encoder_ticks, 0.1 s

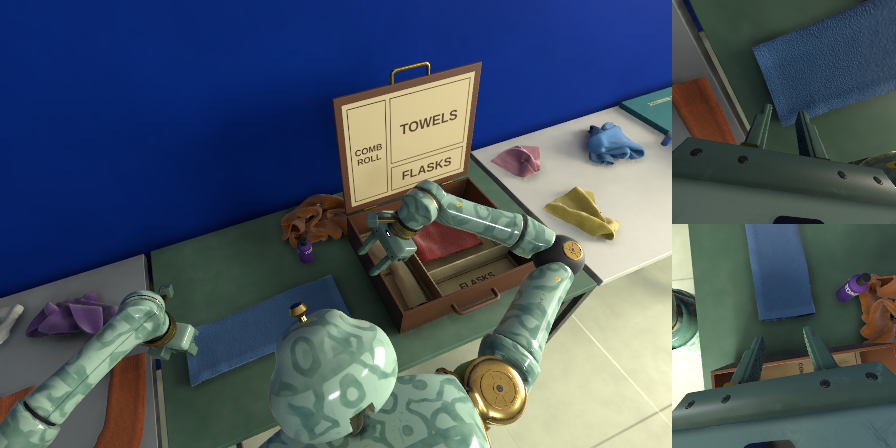R joints 123 65 -85 117 -89 87 -67, 495 -195 176, 13 52 -84, 98 4 17, 50. L joints 125 63 -97 120 131 -106 59, 496 270 93, 11 -5 -99, -52 -85 -1, 32. Torso joints 156. Base. Camera 17 48 924, 62 -22 -75, -38 -93 -5
3453,2790,1081,3383,1040,3042,1287,50,3472,2764,945,3415,3536,845,2718,32,156,0,0,2048

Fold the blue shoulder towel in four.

3443,2818,1096,3345,1087,3054,1220,50,3484,2742,924,3389,3549,836,2807,36,157,0,0,2048
